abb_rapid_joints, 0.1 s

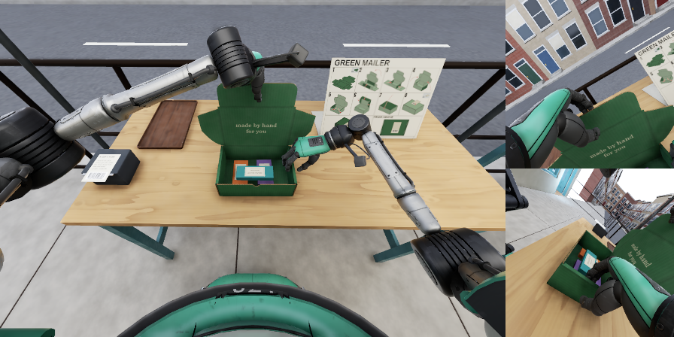R joints 30 30 -20 83 85 -84 -75, 478 -142 66, 1 26 -97, 0 97 26, 28, tips 15 26 124, 24 69 126, 7 69 125, -10 40 66, -21 39 60. L joints 78 28 -71 107 26 -78 75, 567 -17 292, 34 -17 -93, -94 0 -34, 29, tips 15 -25 125, 23 -68 125, 6 -69 125, -10 -40 66, -21 -39 60. Torso joints 286. Base. Head 0 49. Camera 113 0 552, 60 0 -80, 0 -100 0
T_ROB_R: MoveAbsJ [29.9,29.6,-20.3,83.0,85.0,-84.1,-74.8], vmax, fine, tool0;
T_ROB_R: g_MoveTo 28.0;
T_ROB_R: Set_thumb [15.2,25.6,124.5];
T_ROB_R: Set_index [23.6,68.5,125.7];
T_ROB_R: Set_middle [6.7,68.7,125.3];
T_ROB_R: Set_ring [-9.8,40.4,66.3];
T_ROB_R: Set_little [-21.3,39.0,59.8];
T_ROB_L: MoveAbsJ [77.5,28.0,-70.6,107.5,26.4,-78.5,75.1], vmax, fine, tool0;
T_ROB_L: g_MoveTo 28.5;
T_ROB_L: Set_thumb [15.2,-24.8,124.7];
T_ROB_L: Set_index [23.5,-68.0,125.1];
T_ROB_L: Set_middle [6.1,-68.5,125.0];
T_ROB_L: Set_ring [-9.8,-40.1,66.4];
T_ROB_L: Set_little [-20.8,-39.2,59.8];
Set_torso [285.9];
Set_base [0.0,0.0,0.0];
Set_head [-0.1,48.6];

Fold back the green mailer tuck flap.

T_ROB_R: g_MoveTo 17.3;
T_ROB_R: Set_thumb [15.2,30.6,124.5];
T_ROB_R: Set_index [23.6,61.6,125.8];
T_ROB_R: Set_middle [6.7,63.8,125.3];
T_ROB_R: Set_ring [-9.8,40.4,66.4];
T_ROB_R: Set_little [-21.1,39.1,59.9];
T_ROB_L: MoveAbsJ [77.5,27.9,-70.6,107.4,26.4,-78.5,75.1], vmax, fine, tool0;
T_ROB_L: g_MoveTo 18.5;
T_ROB_L: Set_thumb [15.2,-30.7,123.7];
T_ROB_L: Set_index [23.5,-64.1,125.1];
T_ROB_L: Set_middle [6.1,-64.6,124.9];
T_ROB_L: Set_ring [-9.9,-40.0,66.9];
T_ROB_L: Set_little [-21.2,-39.3,59.3];
